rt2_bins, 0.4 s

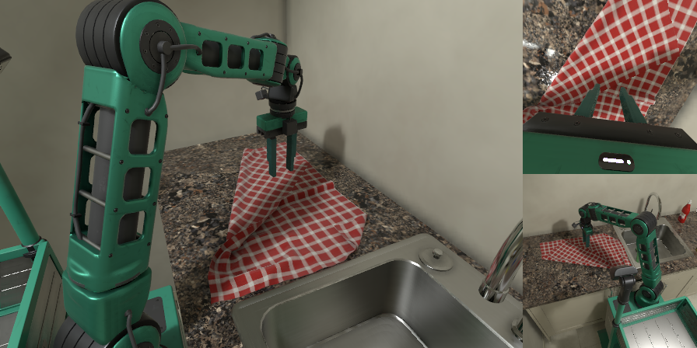R 718 265 1004, -2 3 -100, 99 15 -2, 48. Camera 396 -430 1444, 30 81 -51, 92 -38 -5

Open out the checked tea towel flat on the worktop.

0 183 178 126 123 126 76 154
